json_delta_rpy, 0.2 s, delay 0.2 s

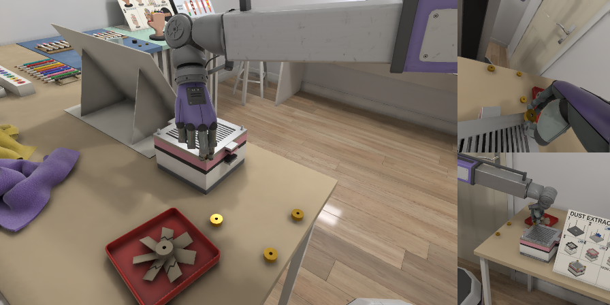R 669 126 877, 0 0 -100, -71 70 0, 18, tips 15 29 121, 24 63 123, 6 62 122, -9 31 77, -18 32 69. Base. Camera 391 517 1216, 40 -71 -58, -85 -52 5

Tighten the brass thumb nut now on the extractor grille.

{"arm": {"position": {"x": -0.2, "y": 0.3, "z": -0.1}, "rotation": {"roll": -0.1, "pitch": 0.1, "yaw": -19.1}, "grip": 0.03, "thumb": {"thumb_x": -0.3, "thumb_y": 1.3, "thumb_z": -0.8}, "index": {"index_x": -0.5, "index_y": -0.9, "index_z": -1.1}, "middle": {"middle_x": 0.3, "middle_y": -1.2, "middle_z": -0.7}, "ring": {"ring_x": 0.3, "ring_y": -0.4, "ring_z": -1.3}, "little": {"little_x": 0.6, "little_y": 0.1, "little_z": -1.7}}}
